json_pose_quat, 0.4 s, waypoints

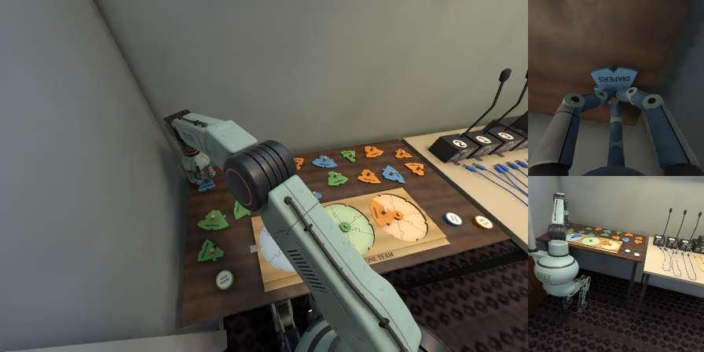R 561 332 816, 0 0 -100, 34 94 0, 7, tips 0 -13 145, 8 4 145, -11 6 146. Base. Head -13 50. Camera 65 193 1367, 63 -14 -76, -22 -98 0
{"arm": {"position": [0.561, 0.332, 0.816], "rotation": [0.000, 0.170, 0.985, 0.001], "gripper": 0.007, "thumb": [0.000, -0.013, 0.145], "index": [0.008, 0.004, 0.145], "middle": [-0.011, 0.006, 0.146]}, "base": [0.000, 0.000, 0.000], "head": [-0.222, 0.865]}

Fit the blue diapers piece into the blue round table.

{"arm": {"position": [0.556, 0.328, 0.858], "rotation": [0.001, 0.199, 0.980, 0.001], "gripper": 0.000, "thumb": [0.000, 0.002, 0.137], "index": [-0.010, -0.006, 0.133], "middle": [0.008, -0.005, 0.133]}}
